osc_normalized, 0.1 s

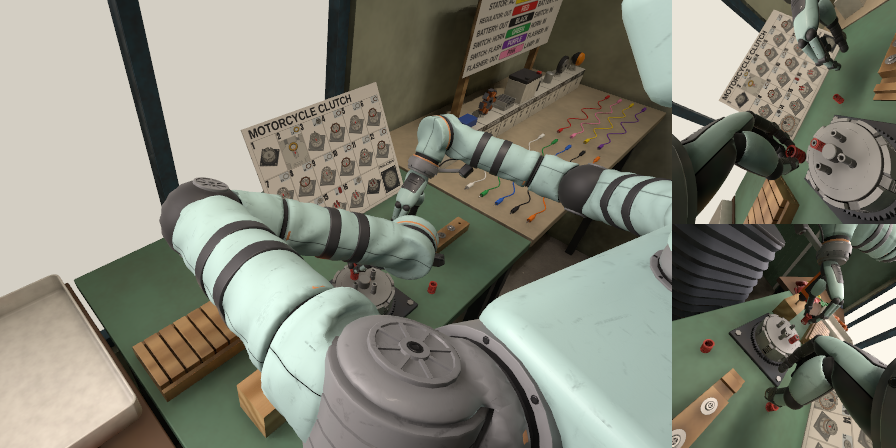R 502 -135 116, 0 0 -100, -38 92 0, 15, tips 12 20 104, 13 59 105, 5 37 62. L 426 29 135, 19 12 -97, -98 6 -18, 4, tips 12 -29 104, 20 -52 105, 5 -40 104. Base. Camera -42 341 709, 66 -37 -65, -45 -89 6

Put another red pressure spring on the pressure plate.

[0.000, 0.000, 0.000, 0.000, 0.000, 0.000, 0.64, 0.000, 0.000, 0.000, 0.000, 0.000, 0.000, 0.000, 0.000, 0.000, -0.014, -0.006, -0.033, 0.004, -0.004, 0.007, 1.00, 0.000, 0.000, 0.000, 0.000, 0.000, 0.000, 0.000, 0.000, 0.000, 0.000, 0.000, 0.000]
